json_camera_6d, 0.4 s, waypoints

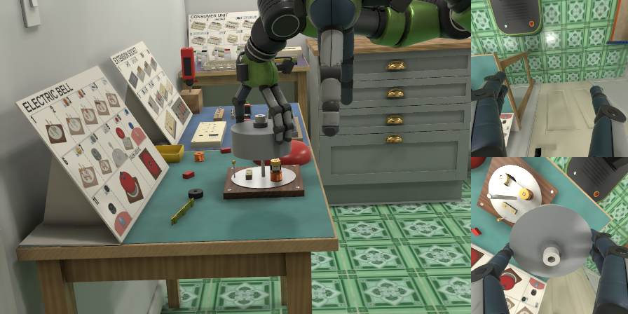R 48 -54 1095, 6 95 30, 63 20 -75, 108, tips 0 -62 146, 12 64 147, -12 64 147. L 112 -58 635, 6 95 29, -21 30 -93, 126, tips 0 75 145, 12 -74 147, -12 -74 147. Base. Camera 1255, -6 -95 -30
{"right": {"position": [0.048, -0.054, 1.095], "rotation": [0.778, -0.234, 0.583, 0.625, 0.201, -0.754], "gripper": 0.108, "thumb": [0.000, -0.062, 0.146], "index": [0.012, 0.064, 0.147], "middle": [-0.012, 0.064, 0.147]}, "left": {"position": [0.112, -0.058, 0.635], "rotation": [0.975, 0.010, -0.222, -0.214, 0.299, -0.930], "gripper": 0.126, "thumb": [0.000, 0.075, 0.145], "index": [0.012, -0.074, 0.147], "middle": [-0.012, -0.074, 0.147]}, "base": [0.000, 0.000, 0.000]}

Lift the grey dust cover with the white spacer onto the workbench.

{"right": {"position": [0.053, 0.034, 1.080], "rotation": [0.784, -0.227, 0.578, 0.618, 0.195, -0.761], "gripper": 0.094, "thumb": [0.000, -0.039, 0.147], "index": [0.012, 0.043, 0.149], "middle": [-0.012, 0.043, 0.149]}, "left": {"position": [0.112, -0.058, 0.635], "rotation": [0.977, 0.008, -0.212, -0.205, 0.302, -0.931], "gripper": 0.126, "thumb": [0.000, 0.075, 0.145], "index": [0.012, -0.074, 0.147], "middle": [-0.012, -0.074, 0.147]}, "base": [0.000, 0.000, 0.001]}
